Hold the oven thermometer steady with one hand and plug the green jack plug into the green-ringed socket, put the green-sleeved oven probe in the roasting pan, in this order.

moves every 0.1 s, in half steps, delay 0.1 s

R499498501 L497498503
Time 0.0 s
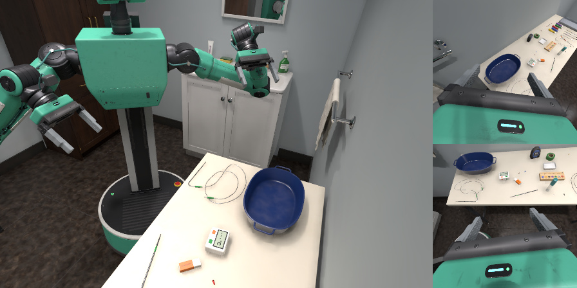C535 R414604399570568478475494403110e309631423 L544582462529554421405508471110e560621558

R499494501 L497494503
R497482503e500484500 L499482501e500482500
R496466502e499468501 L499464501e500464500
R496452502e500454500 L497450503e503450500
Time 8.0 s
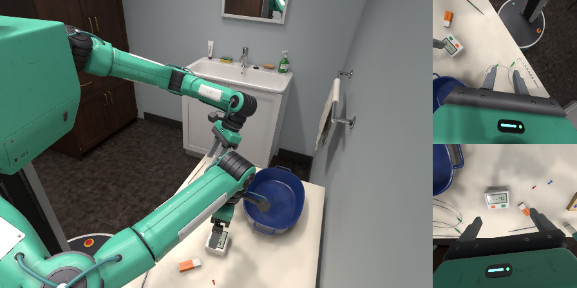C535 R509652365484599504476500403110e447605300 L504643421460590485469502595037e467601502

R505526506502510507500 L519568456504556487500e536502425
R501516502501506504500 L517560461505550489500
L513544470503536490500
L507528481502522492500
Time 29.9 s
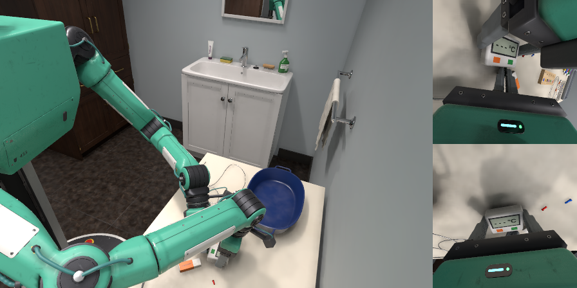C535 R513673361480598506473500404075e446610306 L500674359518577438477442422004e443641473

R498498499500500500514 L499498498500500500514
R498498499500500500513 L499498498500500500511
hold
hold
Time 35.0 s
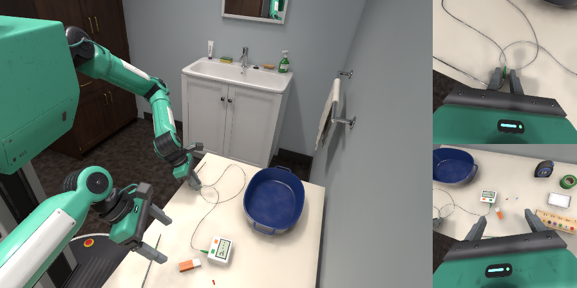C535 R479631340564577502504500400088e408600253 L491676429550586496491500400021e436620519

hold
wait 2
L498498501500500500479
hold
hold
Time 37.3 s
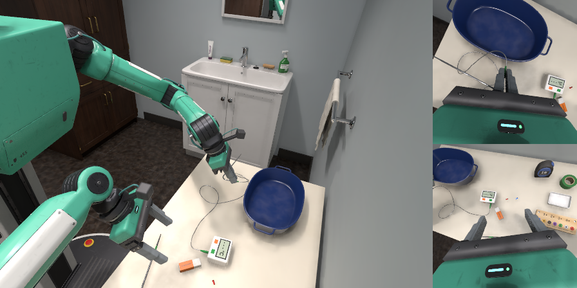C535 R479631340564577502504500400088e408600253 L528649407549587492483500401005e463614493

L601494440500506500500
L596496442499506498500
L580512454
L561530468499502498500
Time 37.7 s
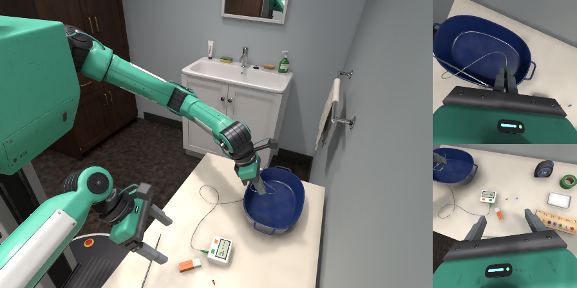C535 R479631340564577502504500400088e408600253 L549648394549587490479500402005e472610476

L539536482
L521534493
L506522502
hold
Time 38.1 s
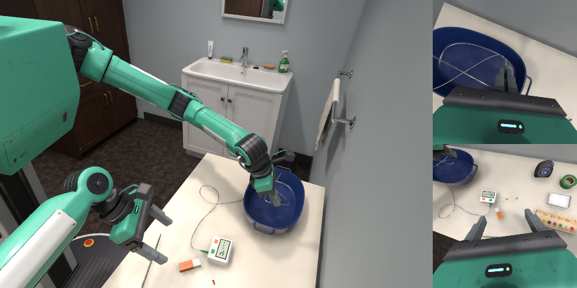C535 R479631340564577503504500400088e408600253 L557656390549587490479500402005e472611470

hold
hold
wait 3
L499498504
hold
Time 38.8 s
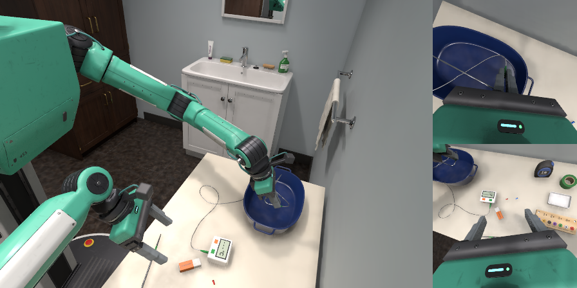C535 R479631340564577503504500400088e408600253 L557656390549586489479500402005e472611470

hold
hold
L501514502
L505532504
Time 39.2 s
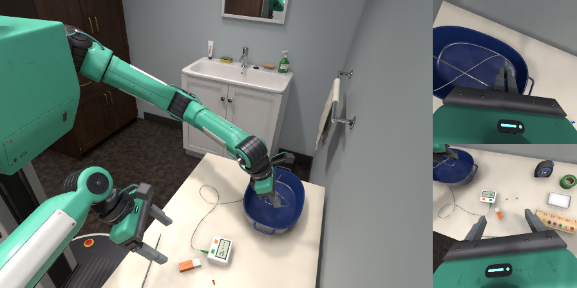C535 R479631340564577503504500400088e408600253 L557656391549586489479500402005e472611470

L508548507
L512554508
L512554508
L507546506
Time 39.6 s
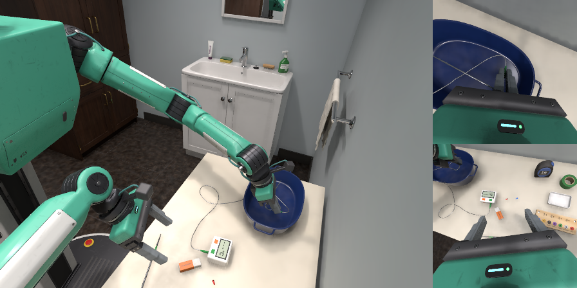C535 R479631340564577503504500400088e408600253 L559667392549587490479500402005e471614468

L503536503
L499526502502500501519
L499512502
hold
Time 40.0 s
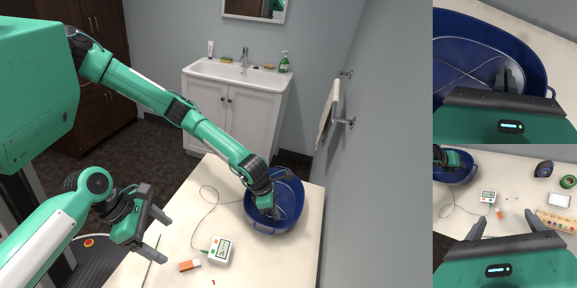C535 R479631340564577503504500400088e408600253 L560675392549587490479501402023e470616466

L498498501
hold
hold
hold
L495484503
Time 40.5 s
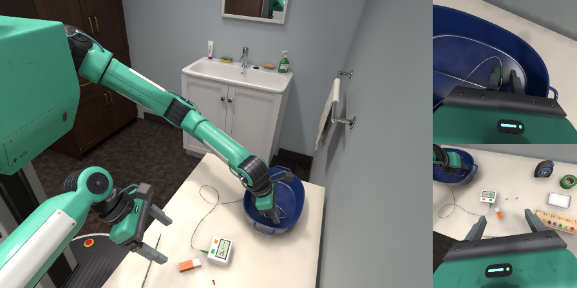C535 R479631340564577503504500400088e408600253 L560675392549587490479501402024e470616466

L491466504
L486444504
L483428508
L480420513
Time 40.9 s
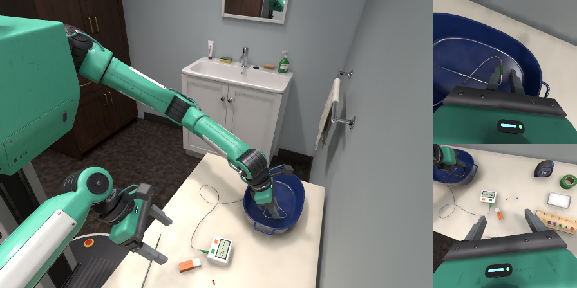C535 R479631340564577503504500400088e408600253 L558665393549587490479501402024e471613470

L477422522498502499515
L474426538497510495500
L471426556496518493516
L471434573496524491500
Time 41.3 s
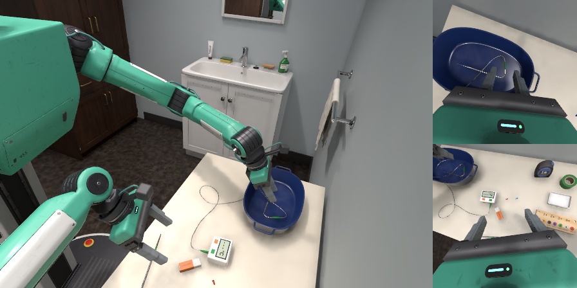C535 R479631340564577503504500400088e408600253 L553649400551585485472500404054e470609484

L470440583495526490516
L467446586495526490500
L467448586495526490514
L468450580495526490500
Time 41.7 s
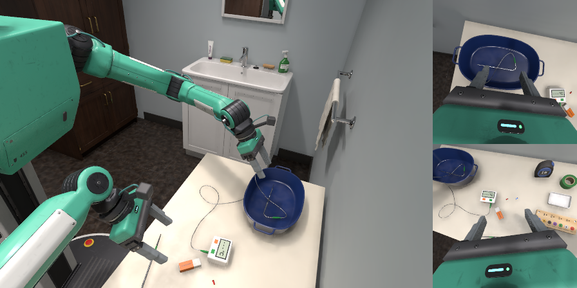C535 R479631340564577503504500400088e408600253 L547637418553580473455500411084e461604507

L473454573494524492506
L478464556496518493500
L485474537497512495500
L493488519
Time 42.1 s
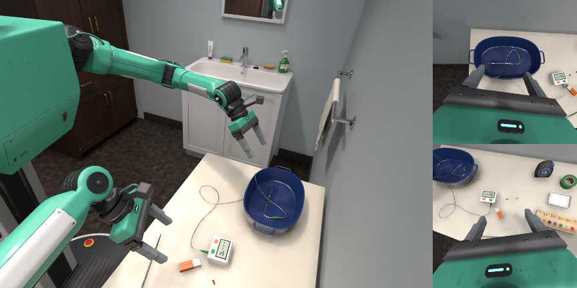C535 R479631340564577502504500400088e408600253 L542629430553576463444500417090e453598521

hold
L498498499
hold
hold
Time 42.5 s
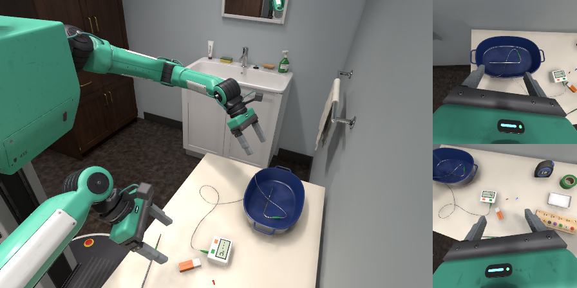C535 R479631340564577502504500400088e408600253 L542629431553576463443500418090e453598522

hold
hold
hold
hold
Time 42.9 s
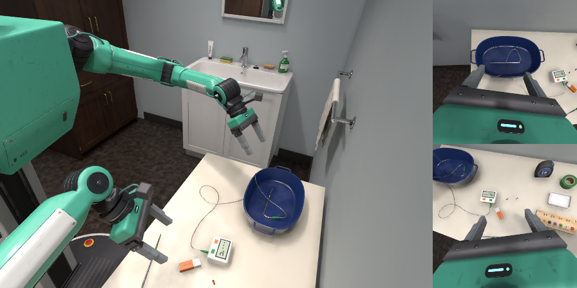C535 R479631340564577502504500400088e408600253 L542629431553576463443500418090e453598522

hold
hold
hold
hold
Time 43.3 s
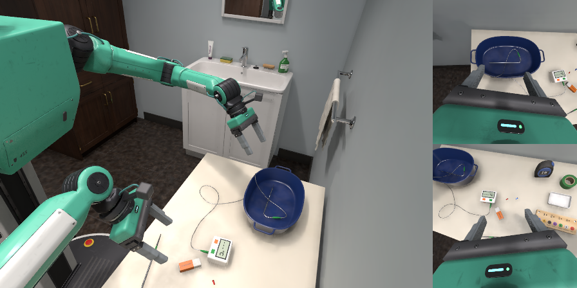C535 R479631340564577502504500400088e408600253 L542629431553576463443500418090e453598522

done
